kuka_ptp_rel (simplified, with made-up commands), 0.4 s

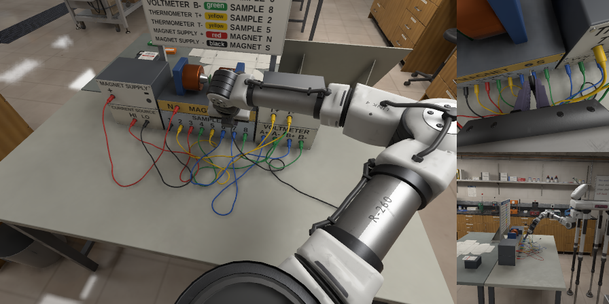R joints 43 104 -94 117 70 -72 79, 777 115 132, 52 1 -85, 2 -100 0, 11. Torso joints 609. Base. Head 12 49. Camera 246 16 598, 65 14 -75, 21 -98 0

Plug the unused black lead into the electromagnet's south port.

PTP_REL {A1 -1.02, A2 -0.31, A3 -0.56, A4 -2.98, A5 0.27, A6 0.84, A7 -1.90}
GRIP(0.0)
